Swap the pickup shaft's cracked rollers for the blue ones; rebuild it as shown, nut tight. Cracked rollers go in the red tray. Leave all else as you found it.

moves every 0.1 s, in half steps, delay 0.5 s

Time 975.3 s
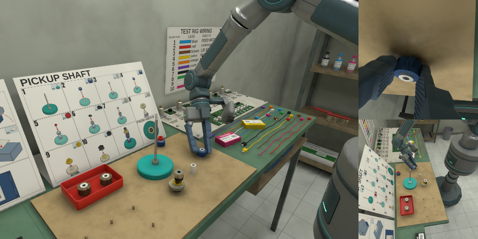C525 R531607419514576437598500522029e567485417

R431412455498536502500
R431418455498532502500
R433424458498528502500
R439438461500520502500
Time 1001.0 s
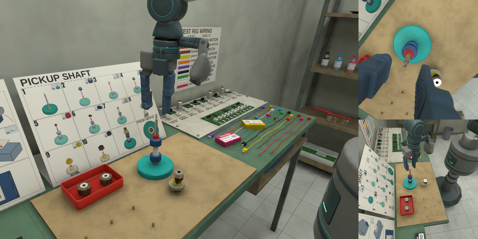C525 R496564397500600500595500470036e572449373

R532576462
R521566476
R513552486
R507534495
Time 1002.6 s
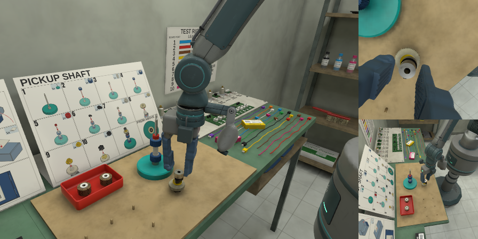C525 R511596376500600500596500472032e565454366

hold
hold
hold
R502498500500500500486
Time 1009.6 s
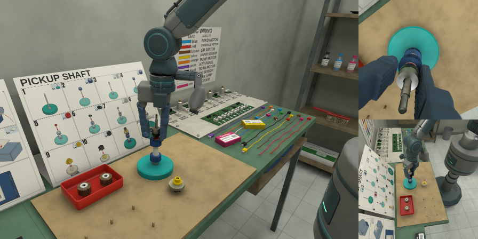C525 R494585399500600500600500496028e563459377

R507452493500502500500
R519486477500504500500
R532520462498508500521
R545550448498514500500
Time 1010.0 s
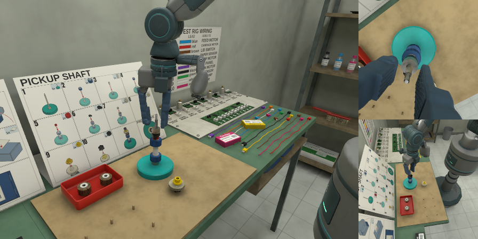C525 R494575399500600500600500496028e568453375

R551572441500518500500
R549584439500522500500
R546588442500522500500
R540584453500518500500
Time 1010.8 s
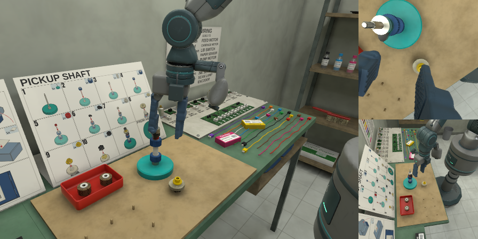C525 R504576386500600500599500483049e572448368

hold
hold
R502498500
R502502500
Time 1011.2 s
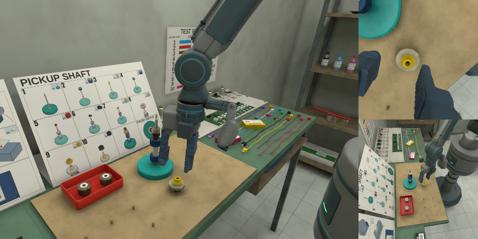C525 R512595376501600500596500471049e566453366

R502524502
R502546502
R502550502
R502540500500500502500
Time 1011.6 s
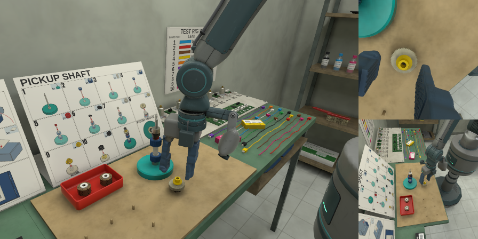C525 R512598375500600500596500470049e564455366

R502528500
R502518500
R500506502
R498500502
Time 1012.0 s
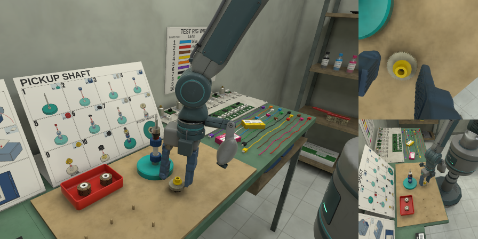C525 R512606375501600500596499470049e561458366

hold
hold
R502496500500500500485
hold
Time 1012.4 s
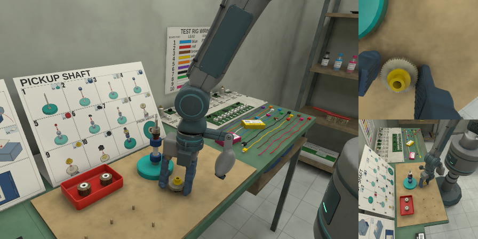C525 R512612375500600500596500470049e557463367

hold
hold
hold
hold
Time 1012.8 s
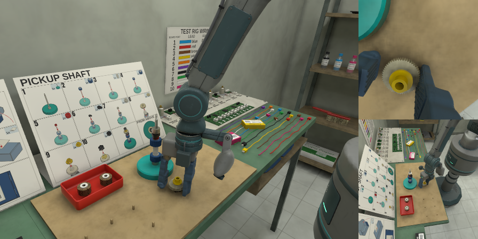C525 R511612375500600500596500470049e556464367

R502468500
R502436502
R496410511
R485398523
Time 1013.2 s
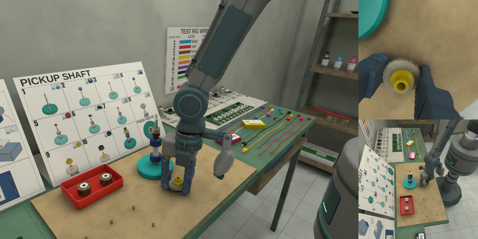C525 R511612375500600500596500470038e556464367

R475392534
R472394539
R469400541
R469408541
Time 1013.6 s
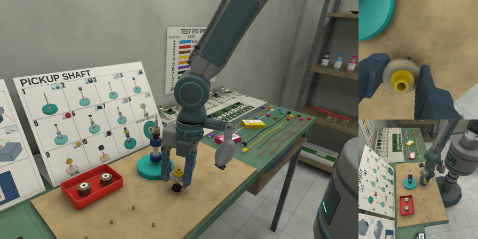C525 R511605375500600500596500470038e560459367

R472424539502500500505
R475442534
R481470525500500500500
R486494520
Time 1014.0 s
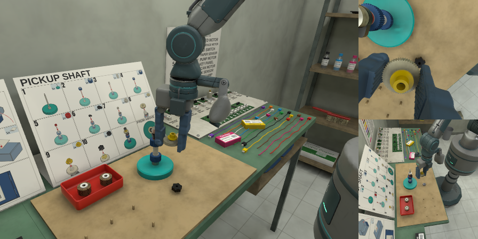C525 R506580383500600500596500470039e571449368

hold
hold
hold
hold
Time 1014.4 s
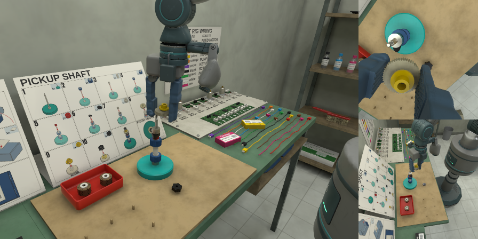C525 R500566390500600500596500470038e575446370

R495502515499500496500
R490508529498500491500
R490512529497500493500
R496510520
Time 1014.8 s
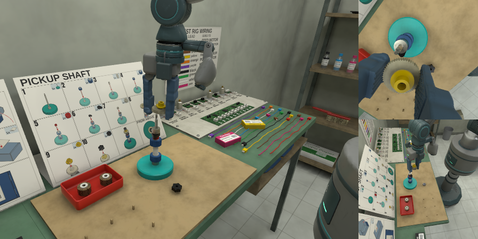C525 R498566393500600500596500470038e574448371

R500508510500500500500
R504510503
R502512500
R502514500
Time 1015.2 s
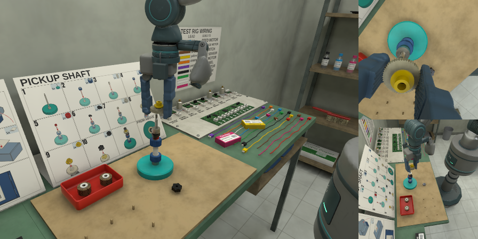C525 R496567396504600499595496470038e571450373

R502514500
R502514500
R504508499
R506502499
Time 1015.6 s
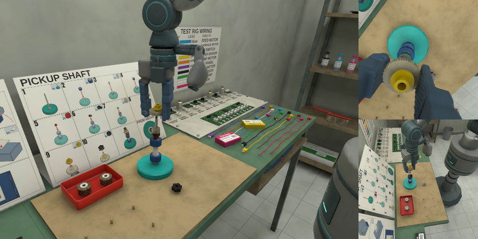C525 R496570398505600498595495471038e568453375

R506496499
hold
R502496500
R500498502
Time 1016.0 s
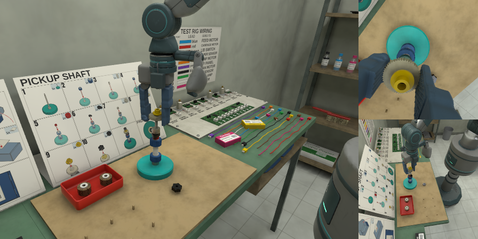C525 R495573398505600498595495471038e567454376

R500500502
R502504500
hold
hold
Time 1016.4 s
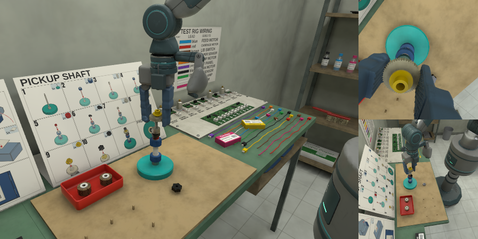C525 R496574398505600498595495471038e567454375

R502514498
R502528498
R502532498500500498500
R502520500
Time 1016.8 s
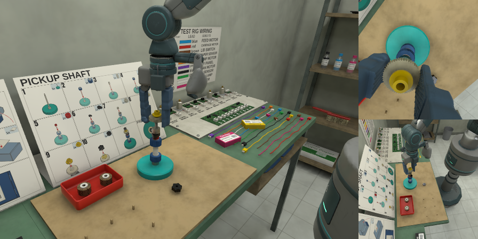C525 R496575398505600498595495471038e566455376

hold
hold
hold
hold
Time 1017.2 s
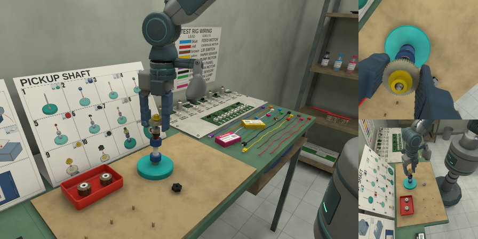C525 R496579398505600498595495471038e565456376

R502498498500500500510
R502498498500500500507
hold
hold
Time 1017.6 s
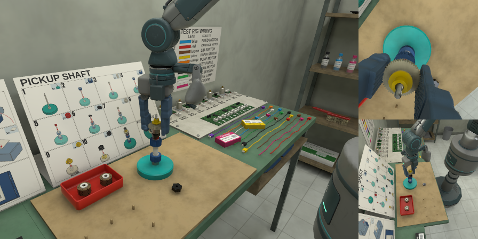C525 R496581398505600499595495470038e564458376

R504496501
R504492501
R506484501
R504464501
R504442499
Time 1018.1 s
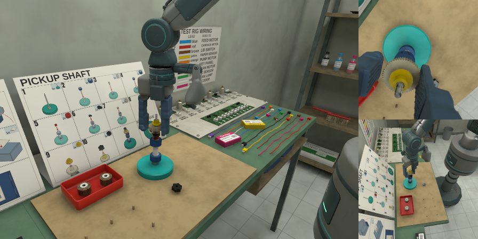C525 R495581398505600499595494470045e564458376

R504428499
R505430495
R514450480
R526476460
